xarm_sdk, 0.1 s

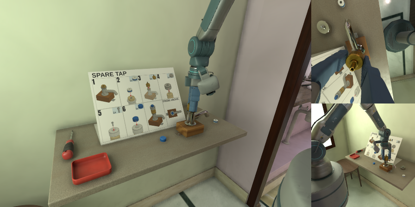R 566 -122 124, 1 1 -100, -84 55 0, 41. Base. Camera 98 324 381, 82 -46 -36, -48 -88 2
arm.set_servo_cartesian([565.7, -121.9, 124.2, -180.0, 0.8, -123.1])
arm.set_gripper_position(386)
base.move(0.0, 0.0, 0.0)

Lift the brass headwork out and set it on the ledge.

arm.set_servo_cartesian([562.7, -131.0, 124.8, -180.2, 0.3, -96.6])
arm.set_gripper_position(297)
base.move(0.0, 0.1, 0.0)
